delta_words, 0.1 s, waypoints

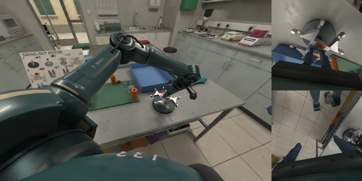R 351 158 86, 0 100 0, -82 0 57, 110. L 192 389 406, -20 92 35, -87 0 -49, 23. Base. Head 35 41. Camera 491, 0 66 76, 100 0 0

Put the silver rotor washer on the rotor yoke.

R right 0 L up 1 tipaway 0 close 23 B500500500 E496498
